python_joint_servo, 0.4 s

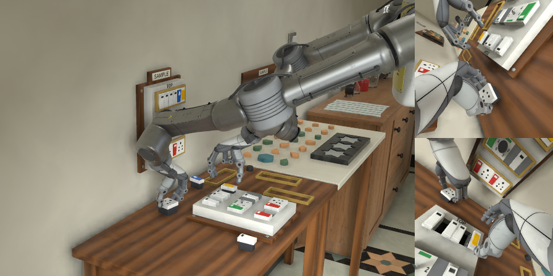R joints 64 23 -101 100 24 -87 125, 582 6 88, 4 -1 -100, 96 -29 5, 67, tips 12 9 134, 26 92 135, 7 92 135, -11 43 69. L joints 59 23 -65 42 108 -61 -108, 725 122 36, 26 -7 -96, 41 91 4, 42, tips 13 -20 135, 26 -78 136, 7 -78 136, -11 -44 71. Torso joints 870. Camera 269 1413 647, 25 -92 -29, -96 -26 2
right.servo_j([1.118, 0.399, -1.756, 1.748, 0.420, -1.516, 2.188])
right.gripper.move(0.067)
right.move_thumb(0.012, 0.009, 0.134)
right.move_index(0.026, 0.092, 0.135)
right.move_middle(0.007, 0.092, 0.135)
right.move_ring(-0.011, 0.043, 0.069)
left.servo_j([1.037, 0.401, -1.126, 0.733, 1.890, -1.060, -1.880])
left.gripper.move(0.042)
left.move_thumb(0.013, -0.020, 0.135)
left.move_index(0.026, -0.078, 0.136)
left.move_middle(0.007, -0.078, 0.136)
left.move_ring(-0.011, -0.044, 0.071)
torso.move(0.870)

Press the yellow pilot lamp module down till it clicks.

right.servo_j([1.120, 0.381, -1.819, 1.657, 0.301, -1.472, 2.202])
right.gripper.move(0.068)
right.move_index(0.025, 0.093, 0.135)
right.move_middle(0.007, 0.093, 0.135)
right.move_ring(-0.011, 0.043, 0.070)
left.servo_j([1.036, 0.406, -1.128, 0.742, 1.889, -1.057, -1.875])
left.gripper.move(0.024)
left.move_thumb(0.017, -0.053, 0.124)
left.move_index(0.024, -0.063, 0.132)
left.move_middle(0.006, -0.063, 0.130)
left.move_ring(-0.011, -0.044, 0.067)
